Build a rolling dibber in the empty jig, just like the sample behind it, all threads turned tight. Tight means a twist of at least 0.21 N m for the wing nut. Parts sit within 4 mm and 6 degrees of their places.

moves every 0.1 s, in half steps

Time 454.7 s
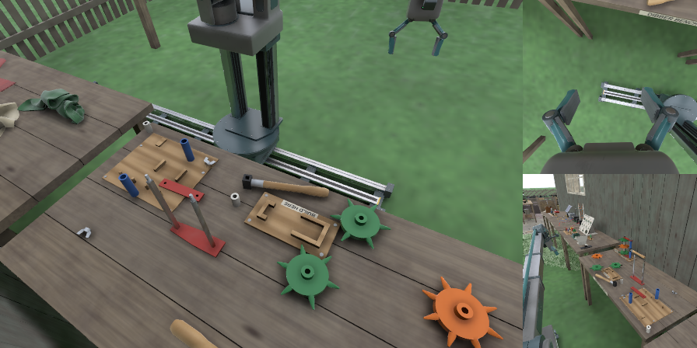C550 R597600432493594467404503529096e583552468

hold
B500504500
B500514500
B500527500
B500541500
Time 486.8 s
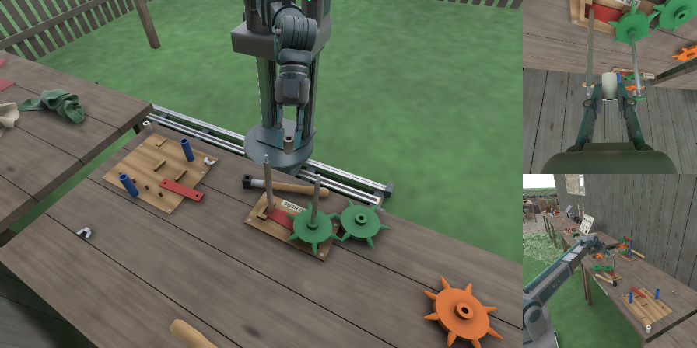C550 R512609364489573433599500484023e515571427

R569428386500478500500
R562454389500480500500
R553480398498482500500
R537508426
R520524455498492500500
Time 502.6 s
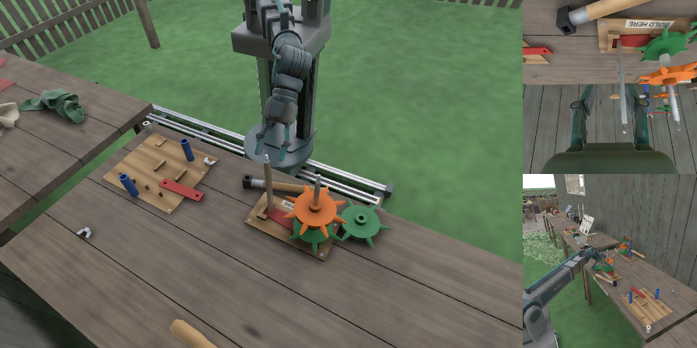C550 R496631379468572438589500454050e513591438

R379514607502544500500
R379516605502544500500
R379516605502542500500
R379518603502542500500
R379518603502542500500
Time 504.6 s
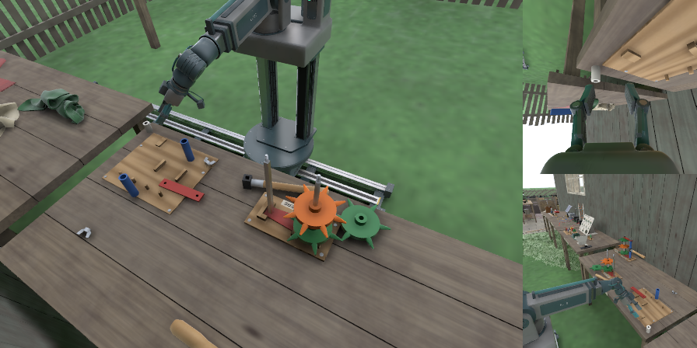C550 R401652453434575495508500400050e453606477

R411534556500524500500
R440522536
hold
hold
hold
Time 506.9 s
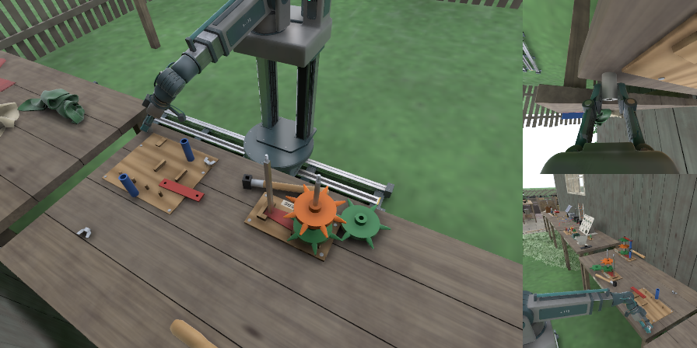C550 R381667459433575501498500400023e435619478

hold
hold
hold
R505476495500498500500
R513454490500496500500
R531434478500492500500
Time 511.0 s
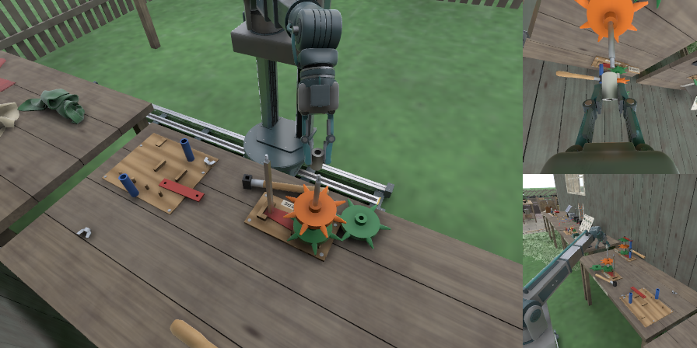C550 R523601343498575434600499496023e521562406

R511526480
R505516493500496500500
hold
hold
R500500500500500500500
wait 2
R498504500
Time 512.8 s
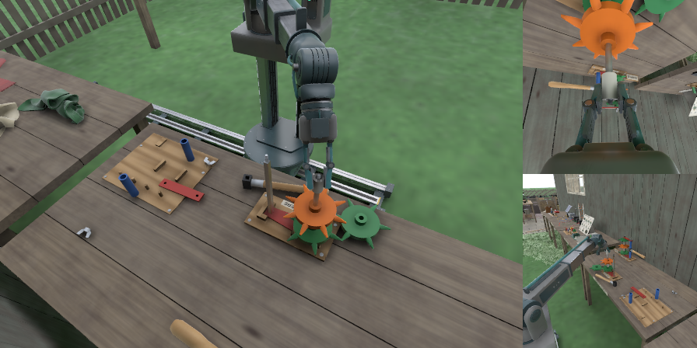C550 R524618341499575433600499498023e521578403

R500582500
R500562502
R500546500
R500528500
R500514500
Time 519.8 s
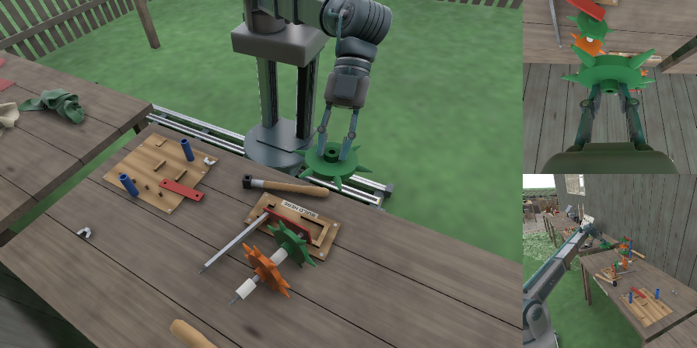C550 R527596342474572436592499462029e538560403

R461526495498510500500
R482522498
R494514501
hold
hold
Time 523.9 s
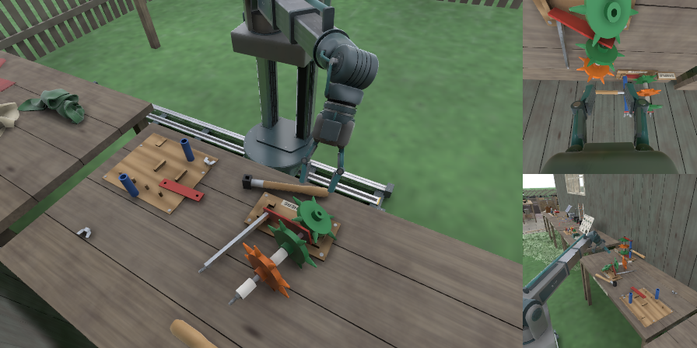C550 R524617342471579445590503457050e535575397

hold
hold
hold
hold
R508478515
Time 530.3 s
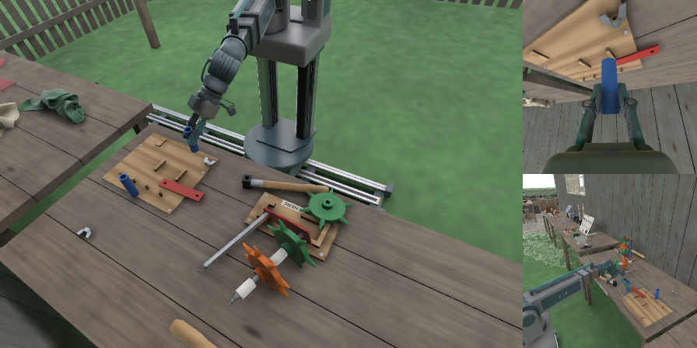C550 R440639407445575462557500418025e476598454

R587414426498474500500
R590414421500470500500
R594414417500466500500
R595412414500464500500
R597412414500460500500
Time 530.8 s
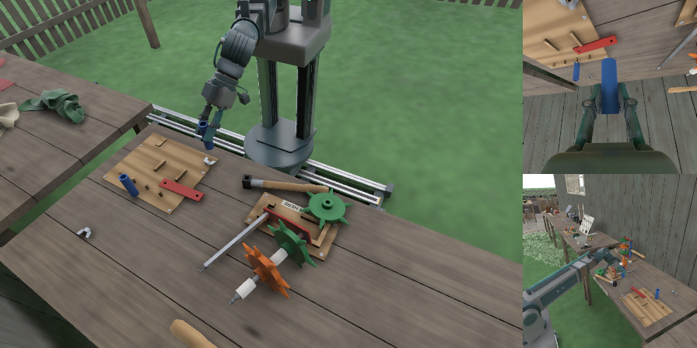C550 R458622392454575452572500431025e486584445

R599412414500458500500
R599414414500456500500
R601414414498452500500
R601414412498448500500
R601414412498444498500
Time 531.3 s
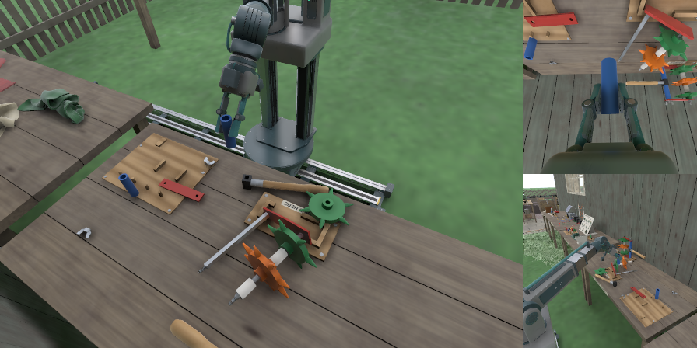C550 R477606375470574440590501456025e494570435

R601416412500440498500
R601422414500438498500
R594444421500442500500
R580470433500450500500
R554500452500464500500
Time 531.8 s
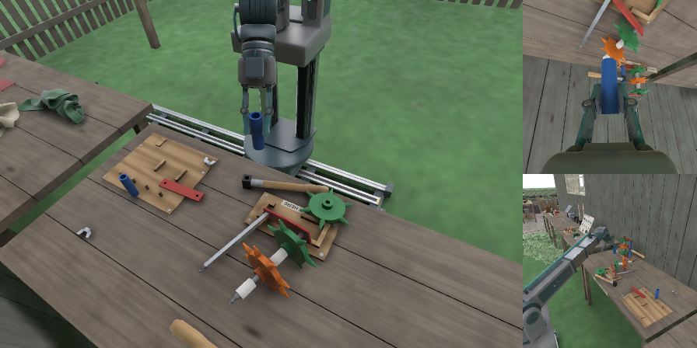C550 R495594360494575434600500492025e498558422

R530518472
R515520488
hold
hold
hold
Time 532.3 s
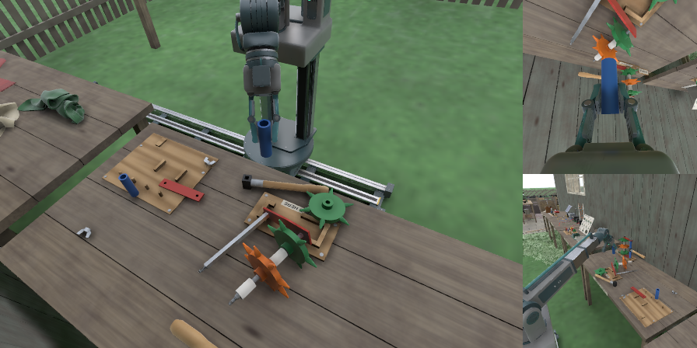C550 R497597357499575434600500498025e499560419

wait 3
R498504500
R498508500
R498518500500498498500
R498526500
R500532500
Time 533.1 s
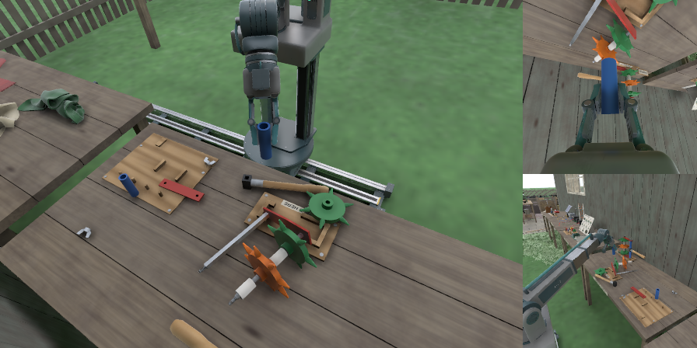C550 R497599357499575434600500499025e498562419

R500538500
R500548500
R500562500
R500584500
R500602500
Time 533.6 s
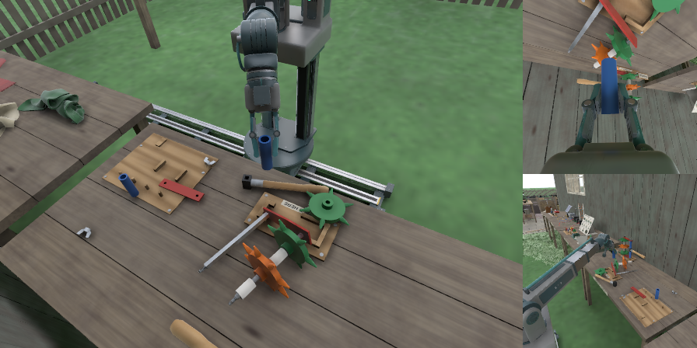C550 R497609357500575434600499499025e498571420

R500618500
R500624500
R500626502
R500626502
R500628502
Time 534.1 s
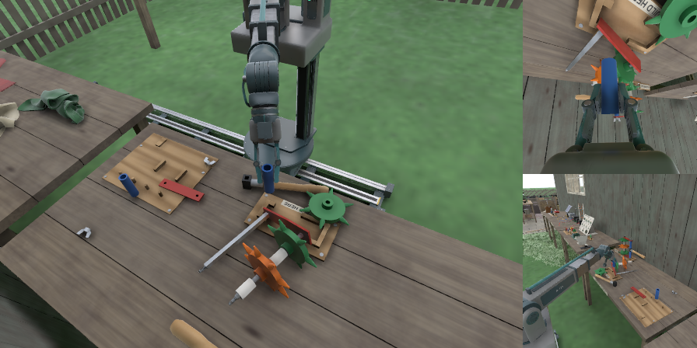C550 R497632357500575434600499499025e498591420

R500626500
R500612500
R498596500
R498572502
R498554500
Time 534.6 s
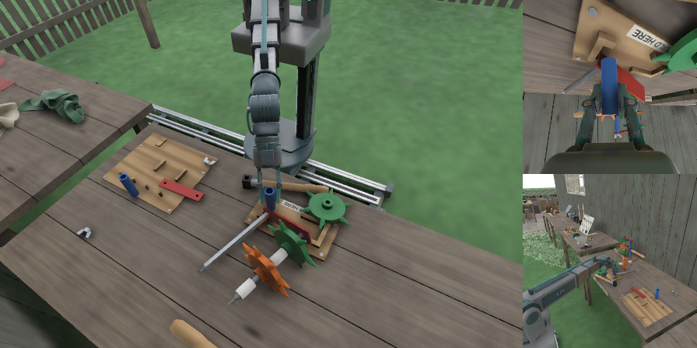C550 R497653357500575434600499499025e498608420

R500530500
R500516498
hold
hold
R498500498
hold
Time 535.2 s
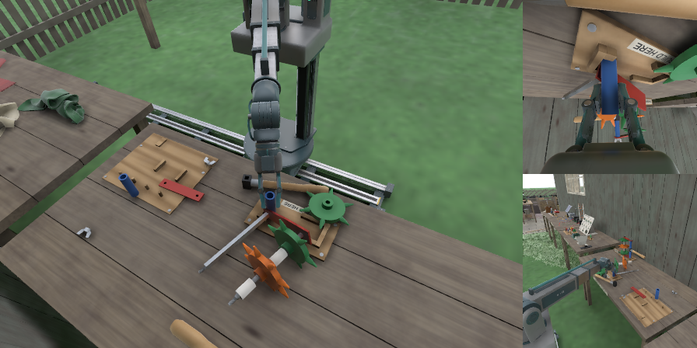C550 R497657358500575434600499499024e498612420

hold
R500474500
R498448502
R493422507498500502500
R480414515
R451428525496500501500
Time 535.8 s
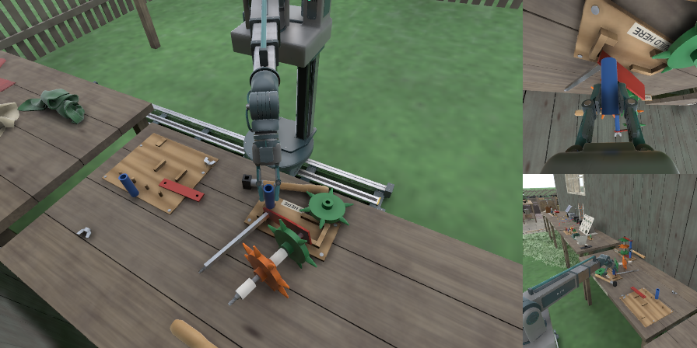C550 R496648358499575433600500499024e497604421

R420452535496500501500
R393484545494500499500
R377512549494500501500
R373534549494500501500
R375548547494500501500
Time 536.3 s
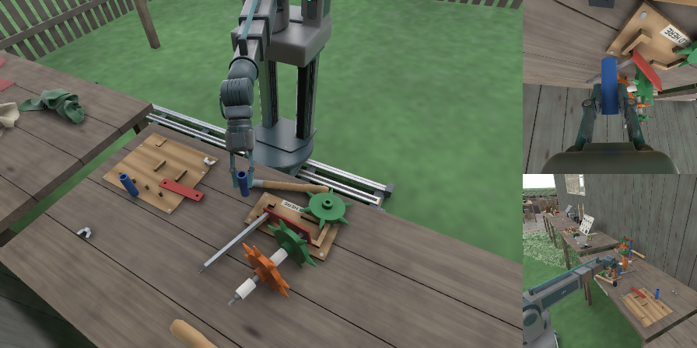C550 R478644366500572431600500499024e481602430

R394560540494500501500
R417564531
R448560519
R471550510
R486532504
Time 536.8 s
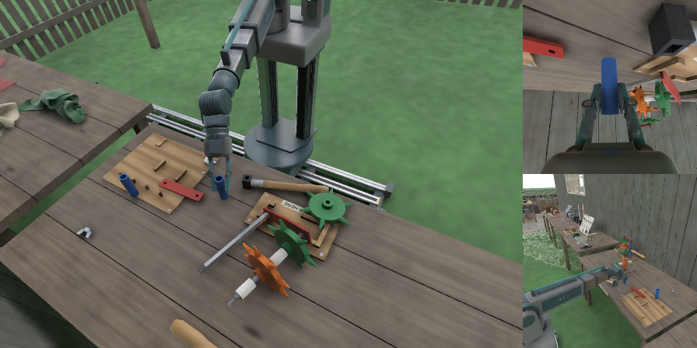C550 R462656372500570429600500499024e469612436

R496518503
hold
hold
hold
R500506500
R500512500
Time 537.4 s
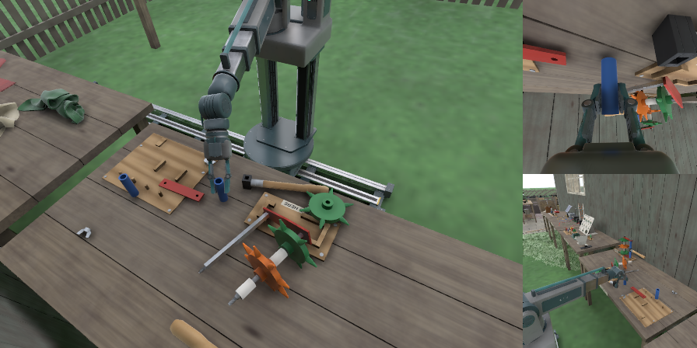C550 R462658372499571429600500499024e468614436

R500516500
R500518500
hold
hold
hold
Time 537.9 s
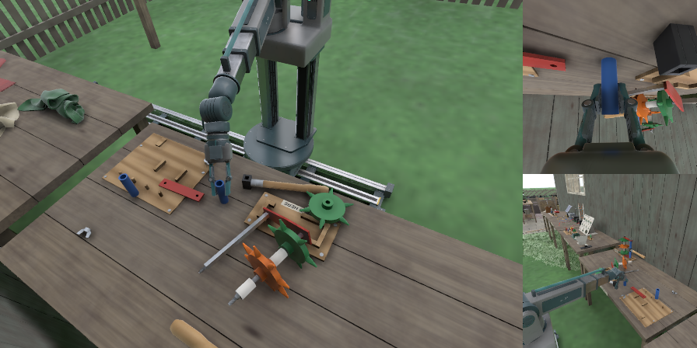C550 R462661372499571429600500499024e468617436

hold
R500502500500500500521
hold
hold
hold
hold
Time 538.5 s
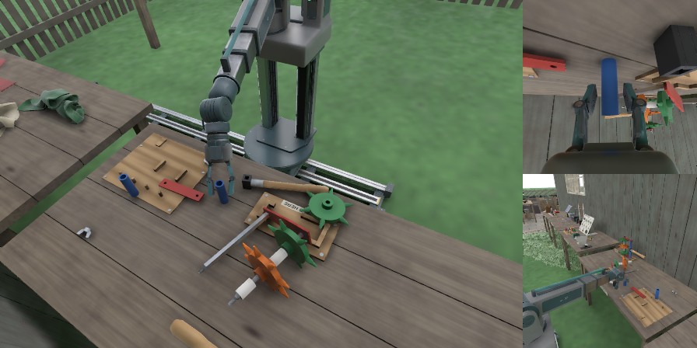C550 R462661372499570429600500499046e468617436

hold
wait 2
R501480520
R504458542500500500512
R513434565498498500500
R528422575498496502500
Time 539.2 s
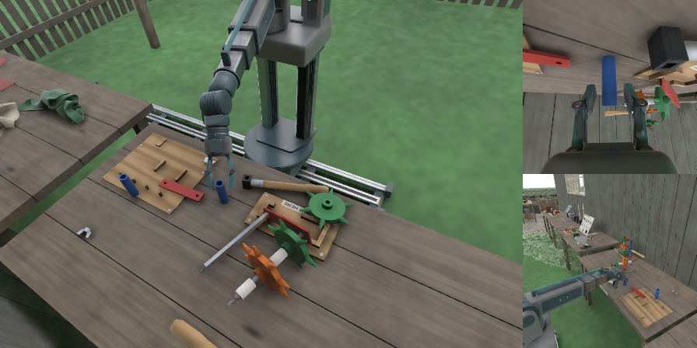C550 R462656377499570429600500499050e469613441

R563432560498492502500
R598452535497488504500
R624474509497484504500
R636492490497482506500
R638502479497480506500
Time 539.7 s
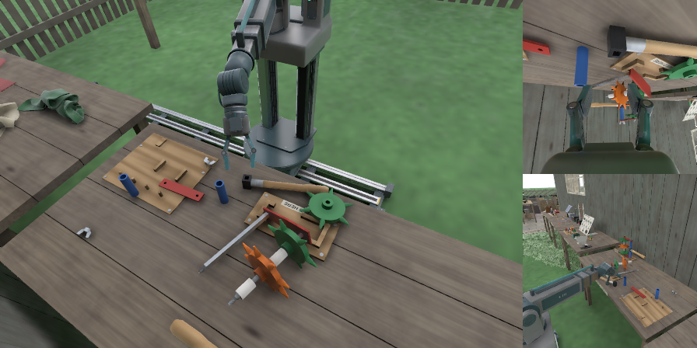C550 R480647384503569428600503507058e482606449

R640508473495480507500
R641512469495480505500
R641514467495480505500
R641514465496480503500
R639516465497480504500
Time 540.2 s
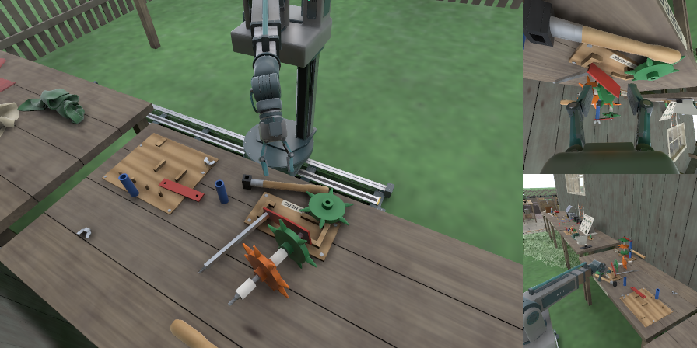C550 R506649378509567427598507519058e501608444

R637516465496480503500
R633516466496480503500
R613512471496484503500
R590510478496486503500
R557506486
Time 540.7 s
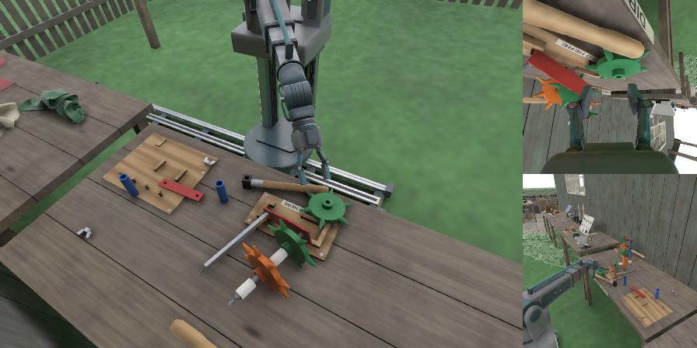C550 R530652372516566427595510530058e517611438

hold
hold
hold
R502500500
hold
hold
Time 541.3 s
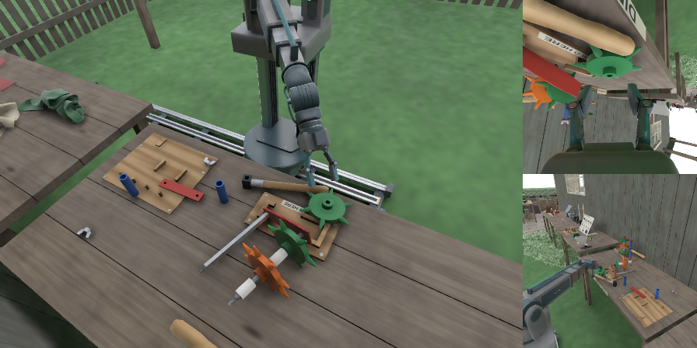C550 R534652371518565426594511532058e520612437

R504514485
R508526471
R512542452
R513550444
R513546448
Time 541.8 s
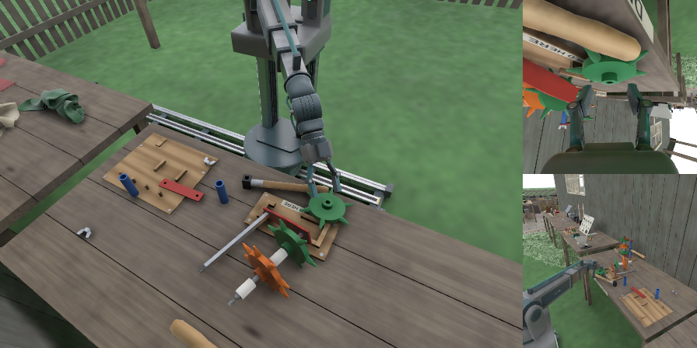C550 R535658364518565427594511532058e521616431

R511536458
R507524475
hold
hold
R500500498502500500460
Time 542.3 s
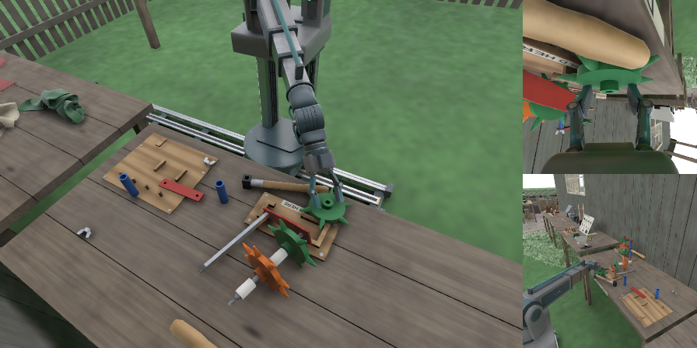C550 R536662360518565427594511532058e522620426

R500500500502500500460
R500500500500500500460
R500500500500500500460
R500500500500500500460
R500500500500500500471
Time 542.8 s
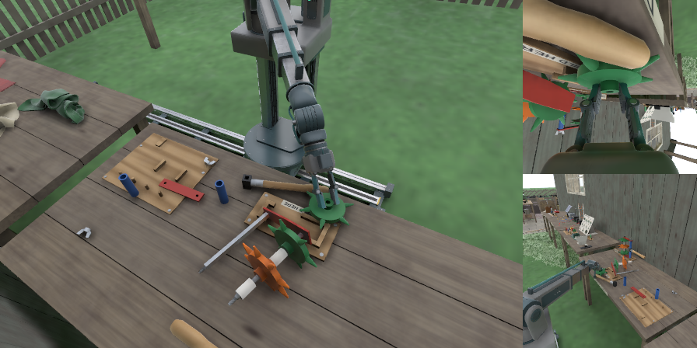C550 R536662360518566427594510532029e522620426

hold
hold
R502478498
R503458496
R516438482502500500500
R532434465502500498500
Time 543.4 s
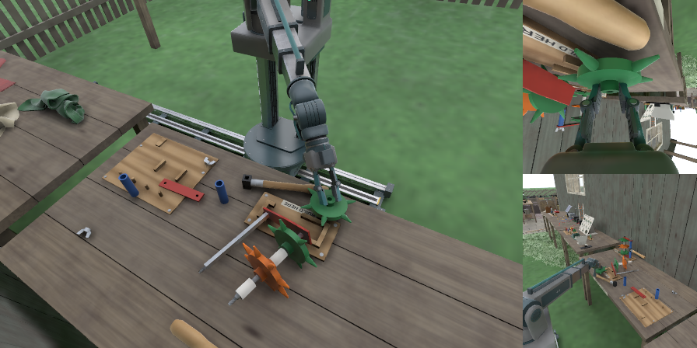C550 R538656359518566427594510532029e523616425

R553442440504500497500
R566456422506500497500
R579472409505500495500
R587484399507500495500
R591496395507500495500
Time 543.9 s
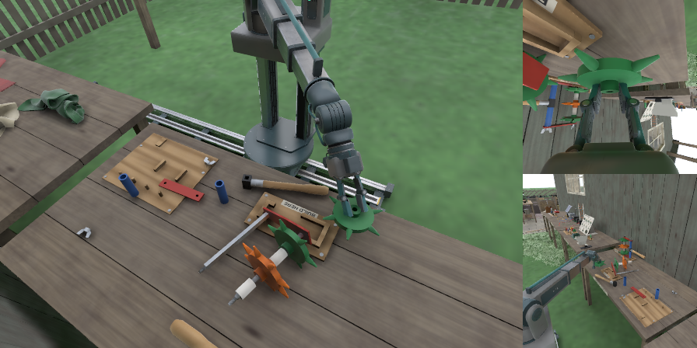C550 R551649343520568430594507533029e533609410

R593502395509500493500
R593512397509500493500
R588522401509500493500
R575536415507498495500
R558546436505498495500
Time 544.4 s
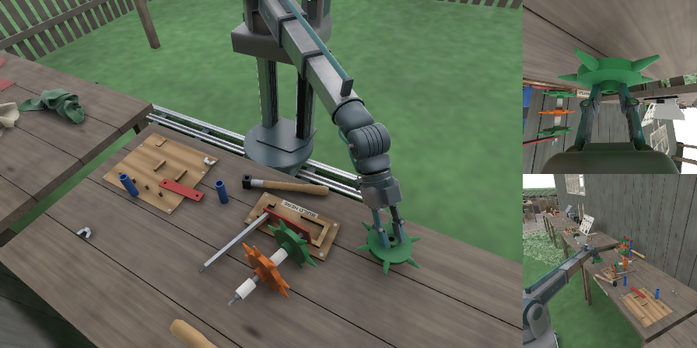C550 R567653324522572434594501533029e547610387

R537546459
R519540479502500498500
R507528491
R502516498
hold
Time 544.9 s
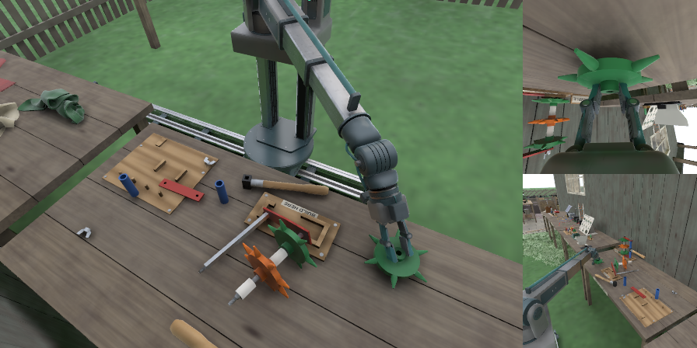C550 R571660320523572435594499533029e551616381

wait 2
R500506500
R500512500
R500516500
R500516500
hold
